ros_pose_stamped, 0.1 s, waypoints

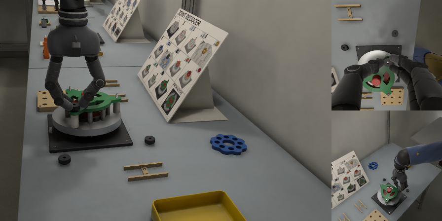R 433 -535 119, 0 0 -100, -93 38 0, 13, tips 0 -18 176, 15 16 177, -15 18 178. Base. Camera 141 -1259 450, 56 72 -41, 81 -58 8
pose: {position: {x: 0.4330, y: -0.5351, z: 0.1192}, orientation: {x: -0.558, y: 0.830, z: 0.000, w: 0.001}}
gripper: {position: 0.0129}
thumb: {thumb_x: 0.0000, thumb_y: -0.0181, thumb_z: 0.1761}
index: {index_x: 0.0152, index_y: 0.0164, index_z: 0.1772}
middle: {middle_x: -0.0152, middle_y: 0.0182, middle_z: 0.1776}
base: {forward: 0.0000, left: 0.0000, turn_left: 0.000}

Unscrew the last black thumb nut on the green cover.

pose: {position: {x: 0.4333, y: -0.5310, z: 0.1187}, orientation: {x: -0.822, y: 0.569, z: 0.000, w: 0.003}}
gripper: {position: 0.0000}
thumb: {thumb_x: 0.0000, thumb_y: -0.0031, thumb_z: 0.1705}
index: {index_x: 0.0152, index_y: 0.0069, index_z: 0.1736}
middle: {middle_x: -0.0152, middle_y: 0.0069, middle_z: 0.1737}
base: {forward: -0.0002, left: 0.0005, turn_left: 0.000}
